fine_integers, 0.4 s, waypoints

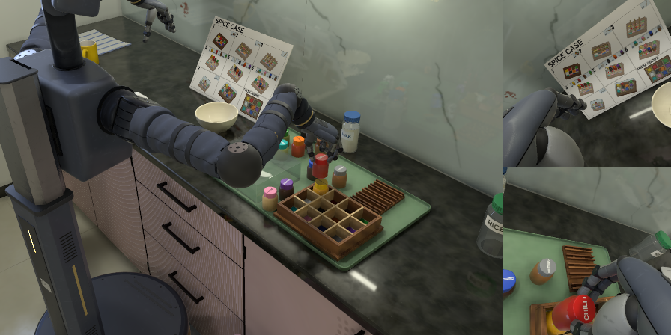R 439 -523 153, 0 0 -100, 71 -70 0, 28, tips 15 25 124, 24 68 125, 6 68 125, -10 41 57, -22 41 52. L 479 149 333, 0 0 -100, -100 0 0, 96, tips 15 12 123, 21 -106 124, 4 -106 125, -13 -107 122, -28 -104 102. Base. Camera -621 -1148 960, 63 52 -57, 64 -77 0
43946,-52256,15281,28980,12075,-27,2814,1530,2479,12427,2392,6788,12485,612,6798,12519,-978,4075,5716,-2161,4050,5213,47923,14902,33333,22212,-22209,-1,9600,1511,1200,12309,2105,-10567,12423,400,-10622,12529,-1251,-10688,12155,-2813,-10440,10220,0,0,0

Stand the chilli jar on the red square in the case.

42608,-58269,14106,29918,9564,-111,1343,1629,4148,12025,2303,6111,12306,587,5909,12228,-1071,4344,5550,-2126,4055,5203,47928,14889,33352,22218,-22211,6,9600,1511,1200,12309,2105,-10567,12423,400,-10622,12529,-1252,-10688,12155,-2813,-10440,10220,2,-1,5
